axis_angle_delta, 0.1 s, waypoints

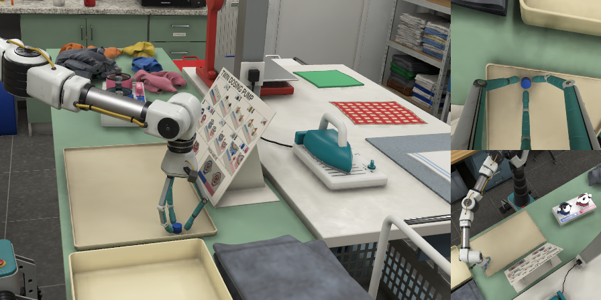R 473 -745 23, 0 1 -100, -87 50 1, 34, tips 0 -24 200, 20 12 199, -21 12 200. Base. Camera 24 -1851 752, 42 82 -40, 90 -43 7

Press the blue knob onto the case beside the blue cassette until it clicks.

position: 0.0 0.0 0.0; rotation: 0.39 -0.23 0.89 0.3; gripper: 2.7; thumb: 0.0 0.5 0.0; index: -0.3 -0.1 0.1; middle: 0.4 -0.3 0.0
base: 0.0 0.0 0.0
